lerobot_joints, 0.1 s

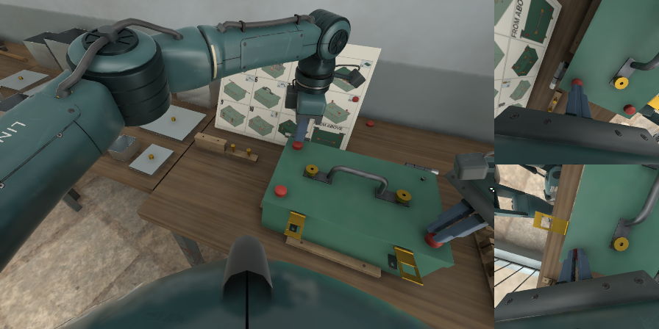R joints 83 97 -80 138 -77 85 -56, 267 -314 944, -3 21 -98, 99 13 0, 6. L joints 96 -14 -96 49 100 -89 146, 499 -121 949, 0 1 -100, -99 12 0, 0. Torso joints 358. Base. Head 0 48. Camera 109 -1 1283, 67 0 -74, 0 -100 0
{"right_j1.pos": 83.4, "right_j2.pos": 96.6, "right_j3.pos": -80.1, "right_j4.pos": 137.8, "right_j5.pos": -77.1, "right_j6.pos": 85.0, "right_j7.pos": -56.3, "right_grip.pos": 6, "left_j1.pos": 96.4, "left_j2.pos": -14.0, "left_j3.pos": -96.3, "left_j4.pos": 49.2, "left_j5.pos": 99.7, "left_j6.pos": -88.6, "left_j7.pos": 145.7, "left_grip.pos": 0, "t1.pos": 357.6, "forward.pos": 0.0, "left.pos": 0.0, "turn_left.pos": 0.0, "pan.pos": 0.0, "tilt.pos": 48.1}

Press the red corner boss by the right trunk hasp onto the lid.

{"right_j1.pos": 84.1, "right_j2.pos": 94.9, "right_j3.pos": -78.0, "right_j4.pos": 132.1, "right_j5.pos": -75.1, "right_j6.pos": 83.9, "right_j7.pos": -53.6, "right_grip.pos": 33, "left_j1.pos": 96.4, "left_j2.pos": -14.2, "left_j3.pos": -96.3, "left_j4.pos": 48.9, "left_j5.pos": 99.7, "left_j6.pos": -88.7, "left_j7.pos": 145.6, "left_grip.pos": 0, "t1.pos": 358.3, "forward.pos": -0.1, "left.pos": 0.0, "turn_left.pos": 0.0, "pan.pos": 0.1, "tilt.pos": 48.0}
